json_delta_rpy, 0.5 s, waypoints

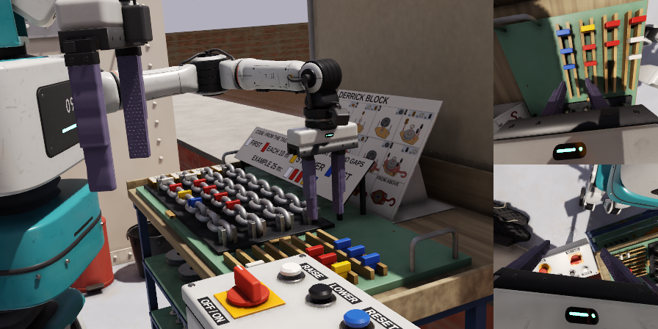R 290 -235 329, 0 0 -100, 0 100 0, 128. L 529 228 104, -1 0 -100, -88 -47 1, 48. Base. Camera 470 -797 454, -8 97 -24, 99 7 -8

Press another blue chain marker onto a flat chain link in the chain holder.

{"right": {"position": {"x": -0.1, "y": 0.1, "z": 0.0}, "rotation": {"roll": 0.1, "pitch": 0.1, "yaw": 0.0}}, "left": {"position": {"x": 28.5, "y": -25.7, "z": -22.0}, "rotation": {"roll": -0.1, "pitch": -0.6, "yaw": -0.1}}}
